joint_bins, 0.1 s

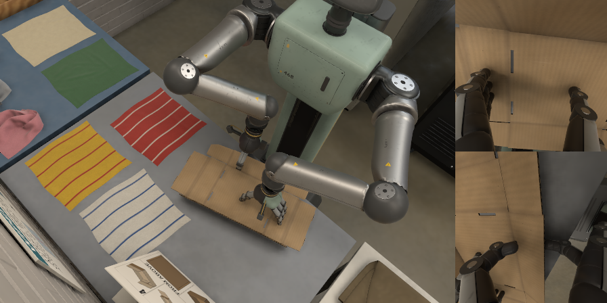R joints 94 6 -122 138 -72 -33 28, 303 -57 11, 25 5 -97, -95 -21 -25, 38, tips 0 -29 129, 23 101 131, 0 27 130, -23 102 130. L joints 96 25 -117 118 -67 -7 -76, 408 102 17, 1 1 -100, 23 -97 -1, 126, tips 0 75 145, 23 -74 147, 0 -74 147, -23 -74 147. Torso joints 707. Base. Camera 917 223 1202, -44 -25 -86, -61 78 8

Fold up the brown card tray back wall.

128 130 128 126 129 129 123 78 128 128 128 128 128 128 128 128 128 128 128 128 128 128 128 128 128 128 128 236 128 128 128 128 128 128 128 128 128 128 128 128 128 128 128 128
